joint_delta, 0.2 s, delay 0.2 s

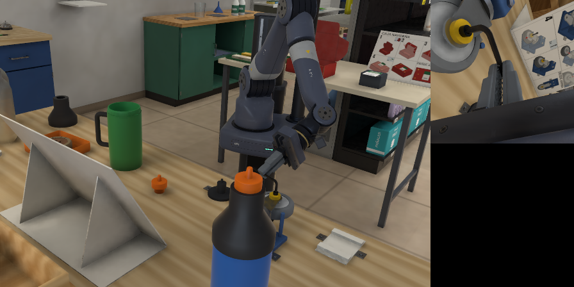R joints -34 45 92 -80 57 38, 583 134 939, 69 -53 -50, 40 -30 87, 5. Torso joints 478. Base. Camera 1564 264 1438, -88 -24 -40, -28 96 5

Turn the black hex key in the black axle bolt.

R467548395635639483495 B500500500
